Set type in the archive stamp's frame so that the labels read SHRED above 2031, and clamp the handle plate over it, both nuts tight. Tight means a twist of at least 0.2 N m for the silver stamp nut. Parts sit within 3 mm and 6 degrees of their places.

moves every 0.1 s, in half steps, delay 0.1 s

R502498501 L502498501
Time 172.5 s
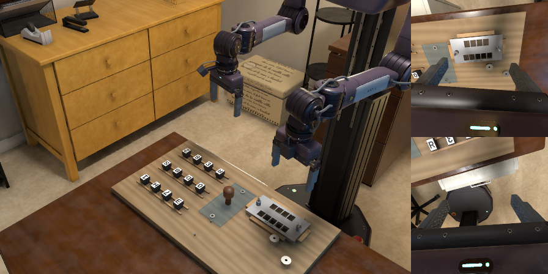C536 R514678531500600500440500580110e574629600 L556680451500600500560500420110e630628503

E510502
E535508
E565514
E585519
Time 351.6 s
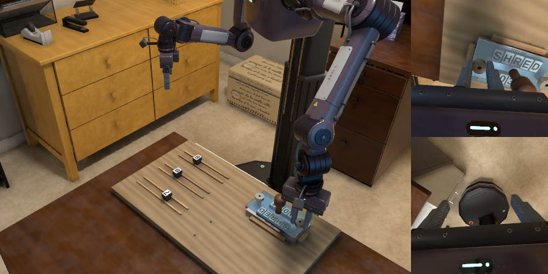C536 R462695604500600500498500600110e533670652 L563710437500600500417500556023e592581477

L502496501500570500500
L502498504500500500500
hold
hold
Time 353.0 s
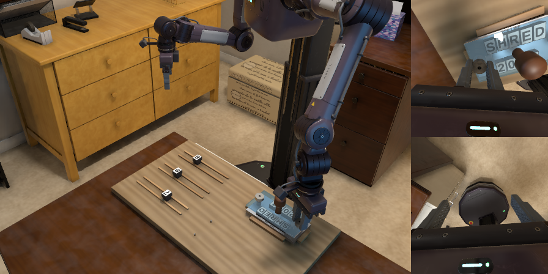C536 R461695604500600500498500600110e533670652 L563710437500600500462500592023e587578476

hold
L502496501500520500500
L502496501500538500500
L502496501500544500500
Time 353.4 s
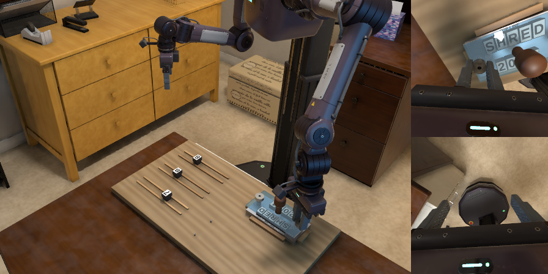C536 R462695604500600500498500600110e533670652 L563710437500600500468500595023e586578476

L502496501500542500500
L502496501500528500500
hold
hold
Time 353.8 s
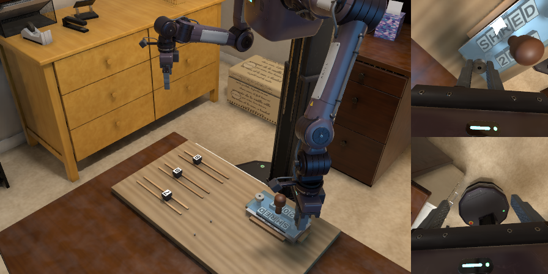C536 R461695604500600500498500600110e533670652 L563710437500600500493500600023e583577476

L502496501497504500513
hold
L503498502500502500500
hold
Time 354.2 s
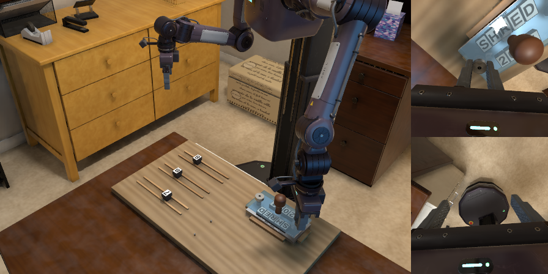C536 R462695604500600500498500600110e533670652 L563710437500600500494500600023e583577476

hold
L500496503
L499492504
L499476504
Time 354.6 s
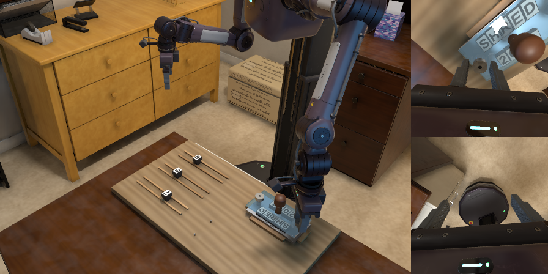C536 R462695604500600500498500600110e533670652 L563710437500600500495500600036e583577476

L500456503500500500504
L504436501
L508422499500500500520e491438523
L513418492
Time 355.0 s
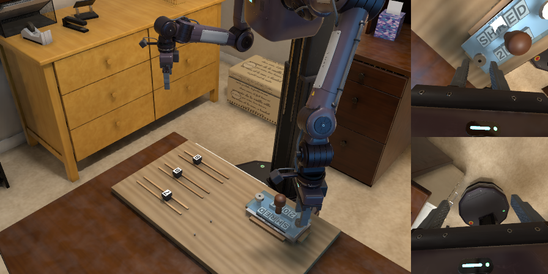C536 R462695604500600500498500600110e533670652 L563701437500600500495500600036e583569479

L517422488500500500534
L520438487
L518458489
L510478493
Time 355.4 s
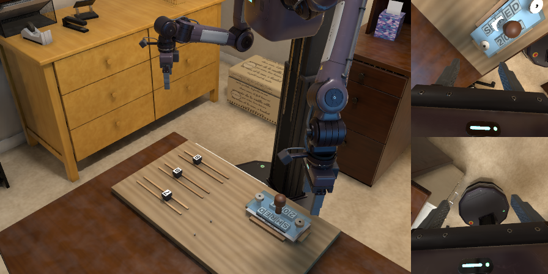C536 R462695605500600500498500600110e533670652 L566685434500600500495500600070e582557485

hold
hold
hold
hold
